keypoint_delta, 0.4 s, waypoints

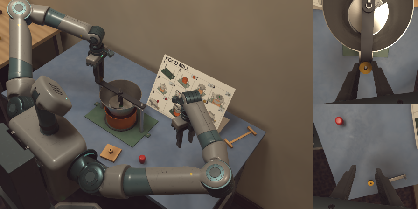R 174 1271 988, 0 100 0, 86 0 51, 47. L -233 1277 1384, 0 100 0, -43 0 -90, 29. Base. Camera 1498, 3 73 69, 100 -4 0

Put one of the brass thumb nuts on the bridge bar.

R500500500 L500500500492499483508500515 B500500500
